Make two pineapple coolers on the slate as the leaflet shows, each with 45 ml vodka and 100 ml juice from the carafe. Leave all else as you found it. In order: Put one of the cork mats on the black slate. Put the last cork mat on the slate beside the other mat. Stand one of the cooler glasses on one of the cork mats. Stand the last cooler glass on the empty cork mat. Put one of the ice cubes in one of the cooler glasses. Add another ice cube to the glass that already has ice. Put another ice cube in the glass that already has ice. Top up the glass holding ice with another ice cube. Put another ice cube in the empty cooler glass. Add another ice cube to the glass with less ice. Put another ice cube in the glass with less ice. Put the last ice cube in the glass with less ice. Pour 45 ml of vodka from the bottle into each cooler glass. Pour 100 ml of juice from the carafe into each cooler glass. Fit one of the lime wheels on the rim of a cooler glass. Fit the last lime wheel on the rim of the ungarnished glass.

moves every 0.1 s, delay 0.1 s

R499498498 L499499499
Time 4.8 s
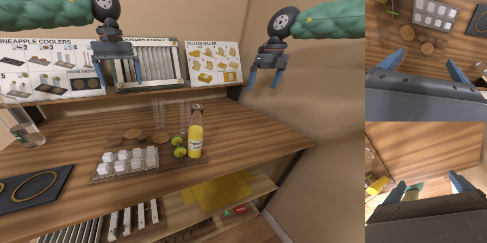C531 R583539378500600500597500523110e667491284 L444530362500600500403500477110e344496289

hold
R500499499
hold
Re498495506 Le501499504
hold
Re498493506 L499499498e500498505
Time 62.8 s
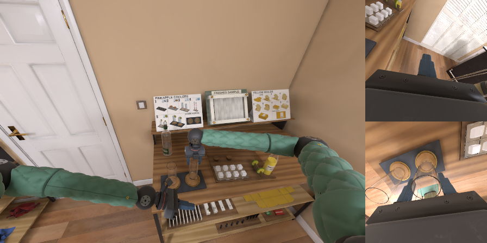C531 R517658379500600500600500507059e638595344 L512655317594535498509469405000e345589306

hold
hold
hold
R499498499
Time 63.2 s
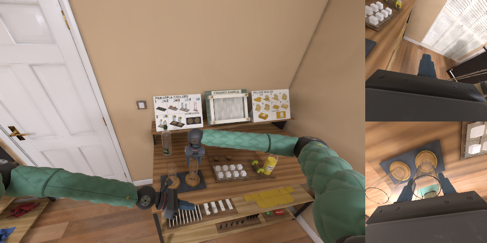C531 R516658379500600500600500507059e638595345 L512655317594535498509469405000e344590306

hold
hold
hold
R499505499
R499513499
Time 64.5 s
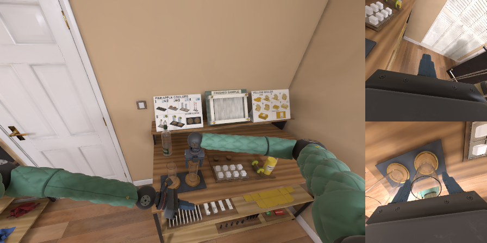C531 R517664379500600500600500507077e637598344 L512655317594535498509469405000e344590306

R499491498
R499483498
R500470499e497488506
R504461499e500483505
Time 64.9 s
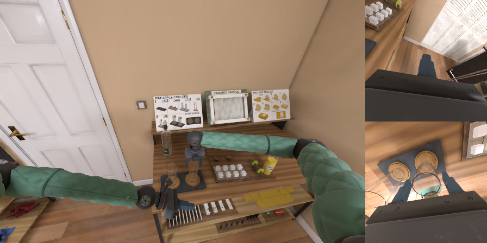C531 R517660379500600500600500507077e638597344 L512655317594535498509469405000e344590306

R519465502
R537478503500500500466
R547491504
R548502505
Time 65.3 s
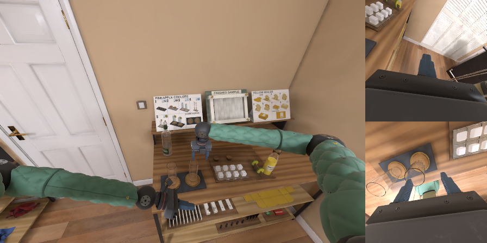C531 R528648380500600501600500508061e646589340 L512655317594535498509469405000e345590306

R543517505
R537530504e517500481
R532536504500500499500
R530538504
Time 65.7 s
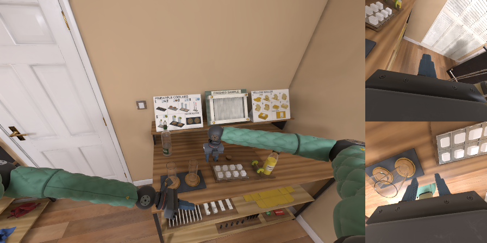C531 R546657383500600500600500507043e657586329 L512655317594535498509469405000e343590306

R530540503
R530538503
R528537503
R525534502
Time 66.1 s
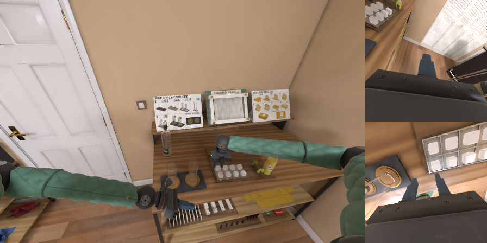C531 R559675385500600500600500508043e663588321 L512655317594535498509469405000e344590306

R518525501e500504498
R510514501
R504505501
hold
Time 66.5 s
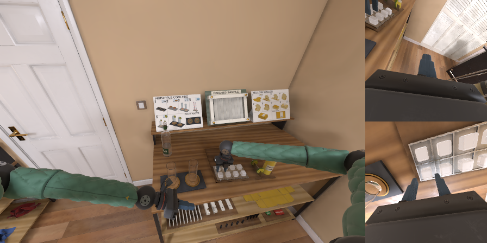C531 R566685387500600500600500507043e665590318 L512655317594535498509469405000e343591305

hold
hold
hold
R499506498
R499513498
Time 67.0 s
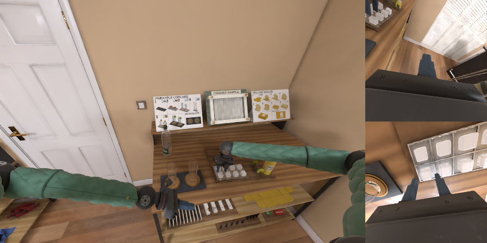C531 R567686387500600500600500507043e665590318 L512655317594535498509469405000e343591305

R499516498
R500515498500500500475
R500510498
R500503499
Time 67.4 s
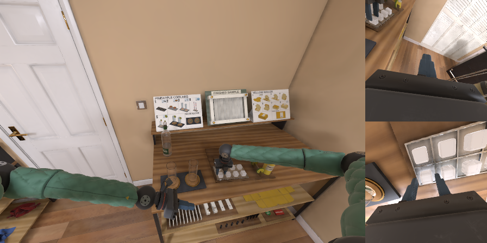C531 R567693386500600500600500508043e664593318 L512655317594535498509469405000e343591305

hold
hold
hold
hold
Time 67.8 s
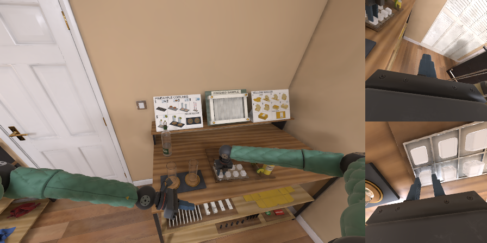C531 R567694386500600500600500508028e664593319 L512655317594535498509469405000e343591306

R499492499
R498482499
R495467498
R489457497
R479452496e494491512
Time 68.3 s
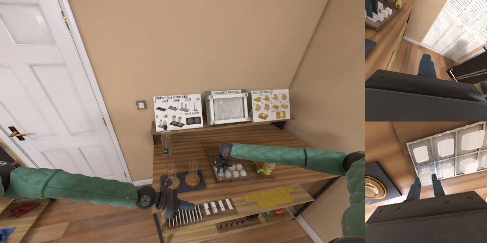C531 R566687386500600500600500508028e665591318 L512655317594535498509469405000e343591305

R470453495e489493518
R466453494
R466456494
R465458494
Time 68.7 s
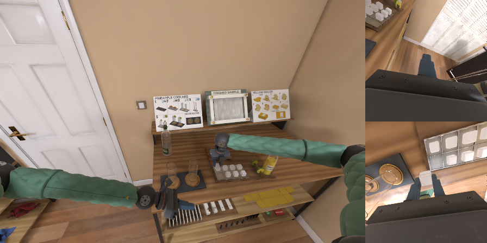C531 R554666385500600500600500508028e662587323 L512655317594535498509469405000e343591305

R461458493
R458464492e473500530
R453468491e469501533
R450476491e464506534
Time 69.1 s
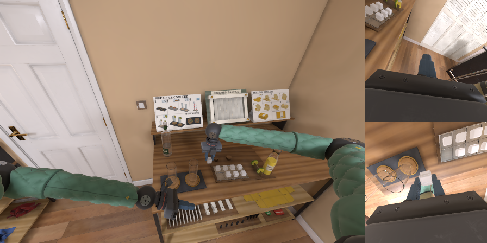C531 R538650382500600500600500508028e654586333 L512655317594535498509469405000e344591305

R448483490e460509534
R446489490e455511534
R446495490e453512532
R445499489e451514530
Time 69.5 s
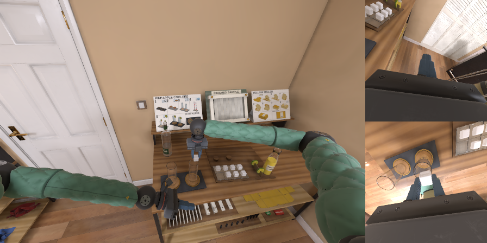C531 R516642378500600500600500507028e638588347 L512655317594535498509469405000e344590306

R446503490e450514527
R449506491e451515523
R452508492e453514520
R466507494e465510513
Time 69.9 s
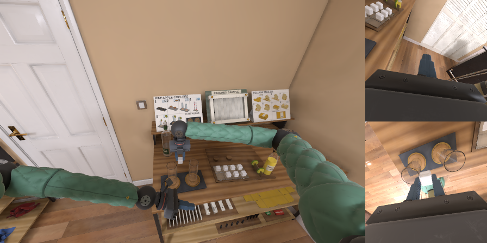C531 R493644374500600500600500507028e617594358 L512655317594535498509469405000e345590306

R478504496
R490501497
hold
hold
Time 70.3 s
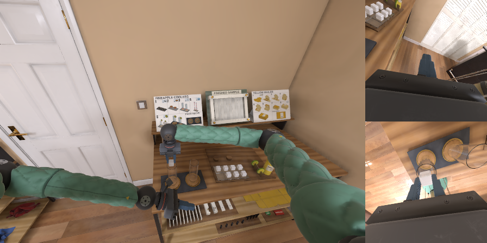C531 R483647373500600500600500507028e608597362 L513655316594534498509469405000e345590306

hold
hold
hold
hold
R501498499
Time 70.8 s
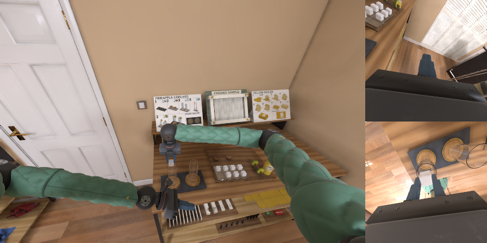C531 R482646373500600500600500508028e608597362 L512655317594535498509469405000e345590306

hold
hold
hold
R500505499
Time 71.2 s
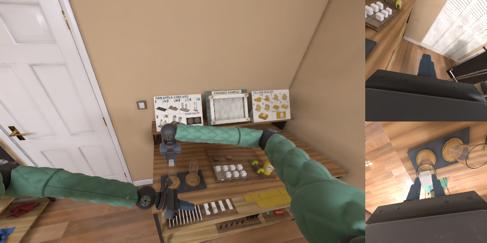C531 R483646373500600500600500508028e608597362 L512655317594535498509469405000e345590306

R501512499
R501514499
R501513499500500500510
R500507499500500500508
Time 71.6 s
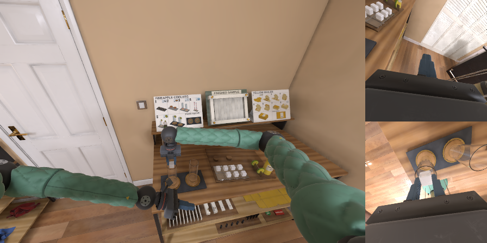C531 R483651373500600500600500508028e608599361 L512655317594535498509469405000e345590306

hold
hold
hold
R502492500
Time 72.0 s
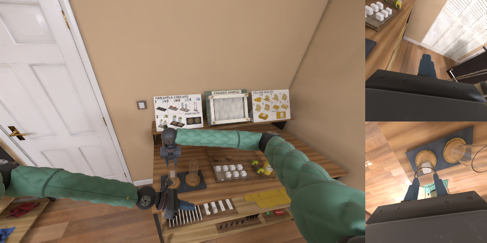C531 R483653373500600500600500508036e608600361 L512655317594535498509469405000e345590306

R505487505500500500508 L503498497
R515491518
R527499532
R535505537e523493492
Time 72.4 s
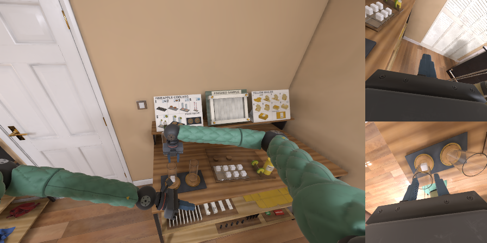C531 R488650379500600500600500508044e611598360 L513655317594534498509469405000e345589306

R539509535e524494490
R543513528e527498486
R546518521e529500483
R547522513
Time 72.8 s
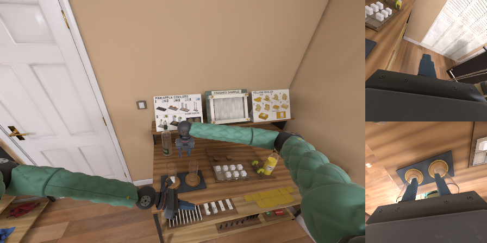C531 R505655393500600499600500508044e623595354 L512655316594535498509469405000e345589306

R548523508
R548524505
R547524503
R549524503e526499479
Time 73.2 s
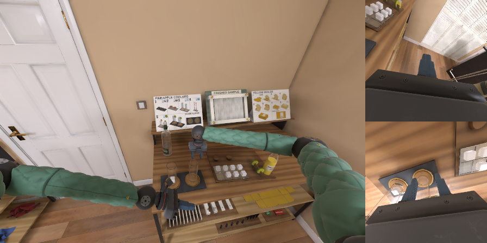C531 R526666397500600500600500508044e638596345 L512655317594535498509469405000e345589306

R547522503e524497480
R548522503e522498480
R548523502e521500479
R547521502e518497482
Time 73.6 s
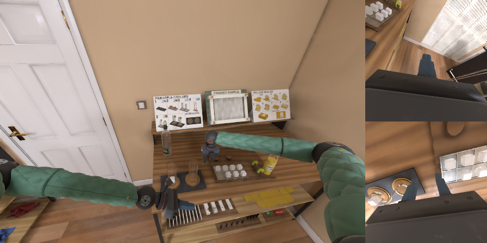C531 R548677399500600499600500508044e650594334 L512655317594535498509469405000e344589306

R543518501e515498484
R533513501e510499489
R521508500
R509502500
